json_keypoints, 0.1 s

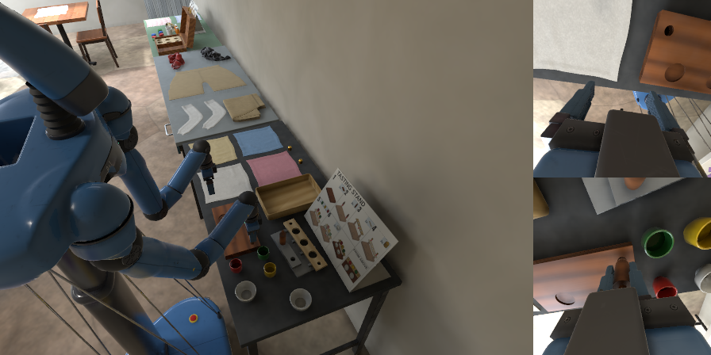R 449 110 899, 0 0 -100, 0 -100 0, 27. L 332 426 955, 0 0 -100, 0 -100 0, 94. Base. Camera 286 -713 2015, 21 70 -68, 95 -31 -3
{"right": {"points": [449.0, 109.8, 1019.1, 449.1, 133.2, 899.1, 449.1, 86.3, 899.1]}, "left": {"points": [332.0, 425.8, 1074.7, 332.0, 368.8, 954.7, 332.0, 482.8, 954.7]}, "base": [0.0, 0.0, 0.000]}

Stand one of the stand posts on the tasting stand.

{"right": {"points": [449.3, 109.8, 1009.8, 449.3, 119.8, 889.8, 449.3, 99.8, 889.8]}, "left": {"points": [332.0, 425.8, 1074.7, 332.1, 368.8, 954.6, 332.0, 482.8, 954.7]}}
